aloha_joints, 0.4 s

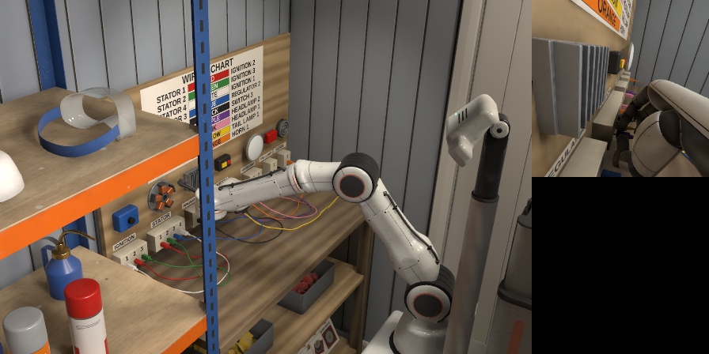R joints -15 30 86 -93 87 118, 766 -55 51, 48 -33 -81, -10 -94 33, 0, tips 18 53 154, 27 80 158, 9 64 89, -14 61 79, -31 60 72. Torso joints 277. Base. Camera -291 1284 1011, 50 -74 -45, -83 -56 1
[-0.259, 0.525, 1.494, -1.624, 1.524, 2.059, 0.00, 0.018, 0.053, 0.154, 0.027, 0.080, 0.158, 0.009, 0.064, 0.089, -0.014, 0.061, 0.079, -0.031, 0.060, 0.072, 0.277, 0.000, 0.000, 0.000]

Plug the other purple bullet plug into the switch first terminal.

[-0.259, 0.526, 1.492, -1.625, 1.525, 2.058, 0.00, 0.027, 0.075, 0.143, 0.030, 0.058, 0.144, 0.009, 0.064, 0.089, -0.014, 0.062, 0.079, -0.030, 0.059, 0.073, 0.276, 0.000, 0.000, 0.000]
